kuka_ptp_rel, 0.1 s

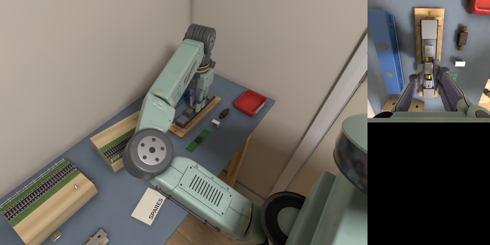R joints -22 116 75 94 62 101 12, 638 -246 57, 0 0 -100, -100 0 0, 19. Torso joints 450. Base. Camera 298 276 636, 41 -54 -74, -79 -61 1

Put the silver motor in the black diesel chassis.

PTP_REL {A1 0.14, A2 0.18, A3 0.11, A4 0.08, A5 0.21, A6 0.16, A7 0.36}
GRIP(34.3)
